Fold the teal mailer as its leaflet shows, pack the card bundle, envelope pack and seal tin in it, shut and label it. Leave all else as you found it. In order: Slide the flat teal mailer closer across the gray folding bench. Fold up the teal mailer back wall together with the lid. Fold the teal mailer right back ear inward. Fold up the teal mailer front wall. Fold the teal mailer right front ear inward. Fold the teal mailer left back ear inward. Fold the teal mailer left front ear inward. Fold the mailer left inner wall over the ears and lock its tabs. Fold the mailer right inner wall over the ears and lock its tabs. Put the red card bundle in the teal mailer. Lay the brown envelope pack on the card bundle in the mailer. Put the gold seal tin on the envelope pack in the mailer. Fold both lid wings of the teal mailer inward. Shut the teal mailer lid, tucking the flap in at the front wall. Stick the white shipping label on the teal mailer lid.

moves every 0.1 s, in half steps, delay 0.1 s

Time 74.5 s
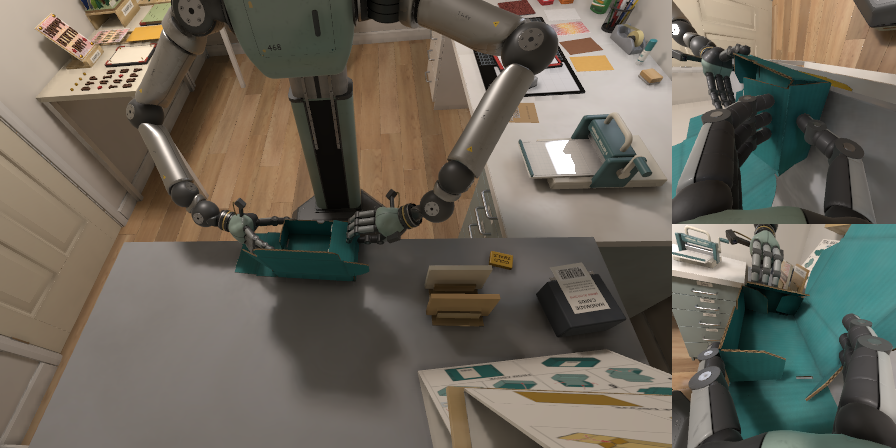C556 R441696372593514467473468409126t500421643i523573647m500573647r477576645e342648458 L494697368419559507559581496029t500524645i523480646m500478647r477478646e587603415

R504498501502504498500r500499501
R504498499500506498500 Li500501500
R508500499500510498500 L500500502500502500500
R510500500500512500500 L500500500i500500501
R512502500500514500500 L500502498498502500500
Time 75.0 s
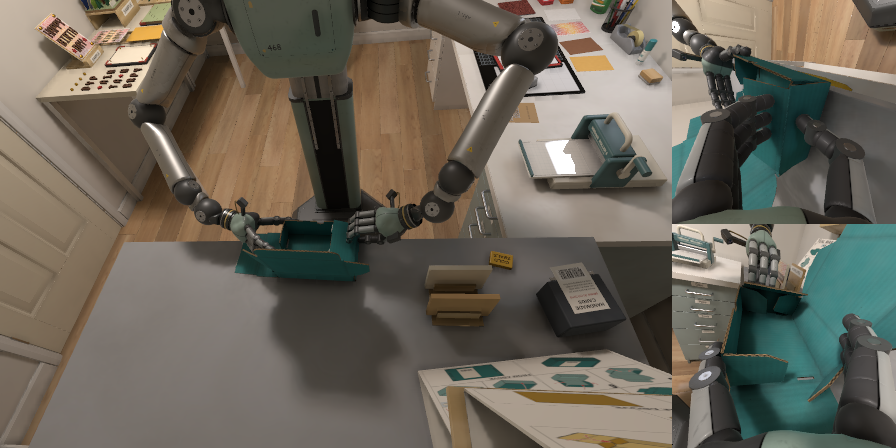C556 R442696372592514463469469410126t500422643i523573647m500573647r477578645e342649460 L494697368419559507558581495028t500524645i523480646m500478647r477478646e586603415

R514502500500516498500t500502501r500498500 L498502498498504500500i500499501
R514502502502516498500m500501500 L498500498
R512502502502516498500 L498500498500502500500
R508502501500512500500r500498501 L498500498i500499500
R506502501500508500500t500502501
